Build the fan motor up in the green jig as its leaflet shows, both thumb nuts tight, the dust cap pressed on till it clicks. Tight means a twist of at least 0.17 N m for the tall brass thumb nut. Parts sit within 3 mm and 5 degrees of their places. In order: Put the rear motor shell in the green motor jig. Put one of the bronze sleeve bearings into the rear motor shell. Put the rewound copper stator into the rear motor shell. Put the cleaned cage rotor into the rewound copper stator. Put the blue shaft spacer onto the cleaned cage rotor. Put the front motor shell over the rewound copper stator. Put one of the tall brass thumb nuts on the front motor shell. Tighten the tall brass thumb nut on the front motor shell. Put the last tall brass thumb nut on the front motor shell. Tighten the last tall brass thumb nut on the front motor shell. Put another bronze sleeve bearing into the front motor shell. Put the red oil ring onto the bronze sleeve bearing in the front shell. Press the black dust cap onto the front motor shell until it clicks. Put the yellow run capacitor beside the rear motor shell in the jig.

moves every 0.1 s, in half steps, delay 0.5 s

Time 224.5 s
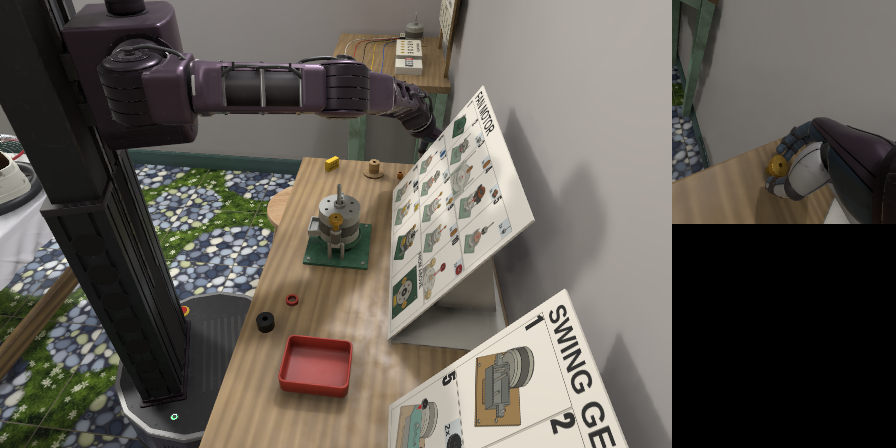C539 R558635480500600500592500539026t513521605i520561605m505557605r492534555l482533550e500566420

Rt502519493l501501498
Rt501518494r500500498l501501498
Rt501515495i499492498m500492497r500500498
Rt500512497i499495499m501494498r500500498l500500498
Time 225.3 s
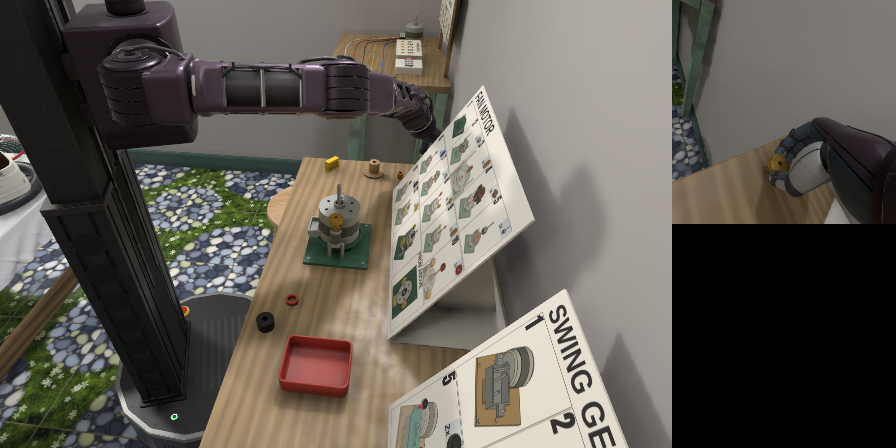C539 R558636480500600500592500539016t513526604i520556605m504553605r492534552l482534547e500566420

R474432490500472500500r500502500
R461432483500464500500i500498499l500500501
R449436481500460502500t500508498i499496499m500495499
R440444476500460502500t501511497i499495499m500494498r499500499l500500499
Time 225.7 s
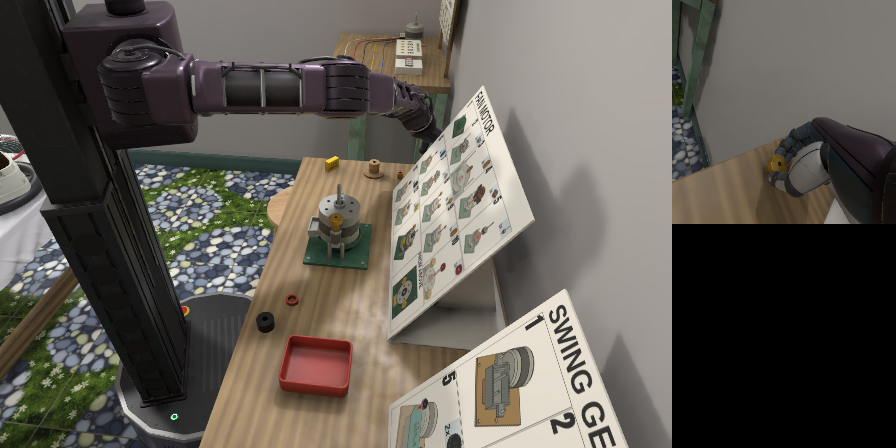C539 R558635480500600500592500540018t513525604i520556605m505554605r492534550l482534545e500565419

R434454473500460500500t502514496i499494498m499493497e490464432
R434466473500464500500t501513496i499495498r500501498
R442480477500472502500t501512497r500501499
R458490485500482502500i499494499
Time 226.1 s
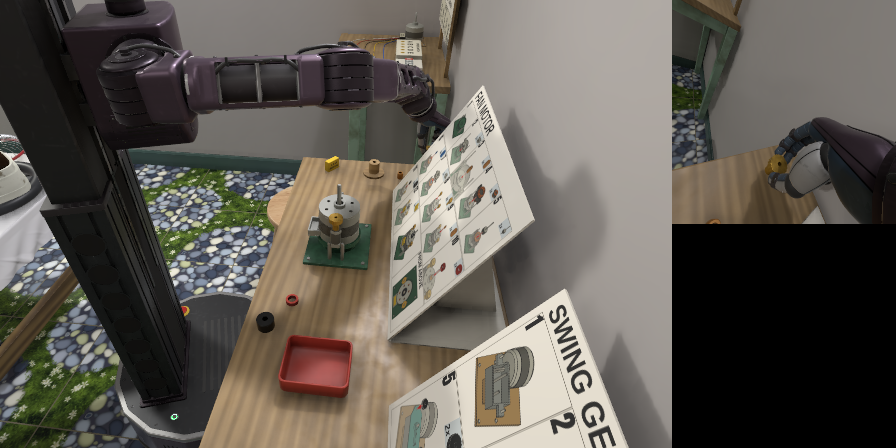C539 R553623478501600500583499555019t512524604i520556605m505554605r492535549l482535544e501557410

R479496493500490502500t501515495i499492498m500492497
Rt501516495
Rt501515496i500493498m500493498
R498500502t501513497i500494499m500494498
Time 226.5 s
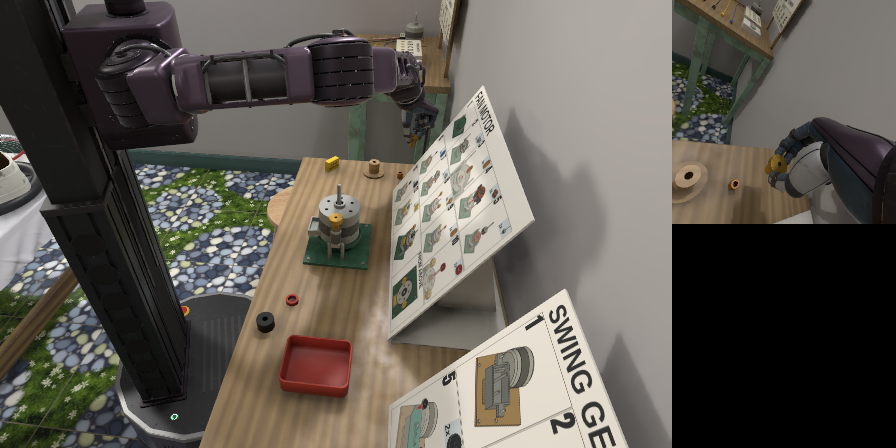C539 R541613473501600500566499575017t513525604i520555605m505553605r491536548l482535543e499550397

Rt501511497i500495499
Rt500508498i499497499m500496498
Rt500504499i499498499m501497499 B499500496
Rt500503499i499499499m501498499r500499501l501500501 B496501484
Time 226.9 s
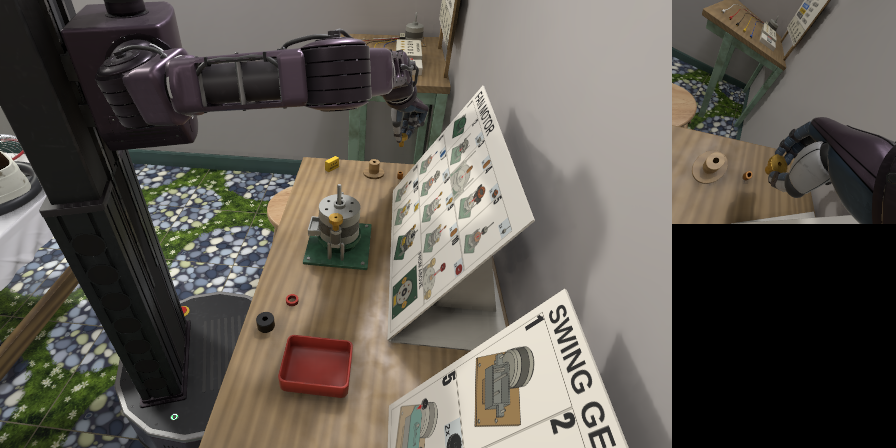C539 R536612471500600500559500581017t513525604i519555605m505553605r491536547l482535543e498549392

Rt500502500i500499500r500499502l501499502 B492501466
Rr500499503l500499503 B487502449
Rt500506499i500497500m500497499l500499502 B484502438
Ri500498499l500500501 B483503433
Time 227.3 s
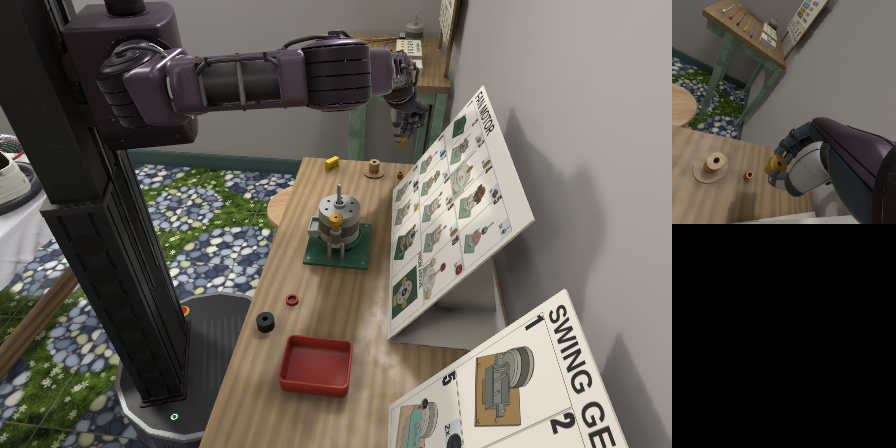C539 R536612471500600500559500581017t513525604i520555605m505553605r491536547l482535543e498549392

Rt500504499i500499500m500498500 B484503434
Rt500503499r500500501 B485503440
Rt500502499l500500501 B488502451
Ri500500499m499498499r500499502 B491501465
